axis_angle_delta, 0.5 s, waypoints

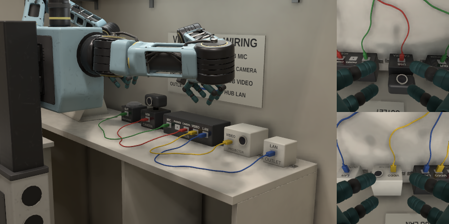R 426 -239 1050, 34 -1 -94, 0 100 -1, 40, tips 19 -28 113, 19 28 112, -19 28 112, -19 -28 112. L 427 190 1050, 34 -4 -94, 1 100 -4, 40, tips 19 28 113, 19 -28 112, -19 -28 112, -19 28 112. Base. Camera -564 -1172 1297, 65 73 -20, 75 -66 0

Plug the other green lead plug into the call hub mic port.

done
